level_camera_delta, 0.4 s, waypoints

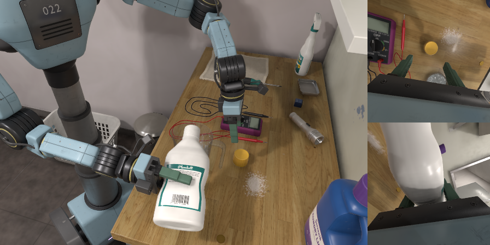R 9 542 374, 95 3 -33, -3 -98 -18, 59. L 167 584 610, 18 97 -15, -26 -10 -96, 78. Camera 705, 0 67 74, 100 0 0

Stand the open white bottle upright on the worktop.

R499504501505500499495 L500500501
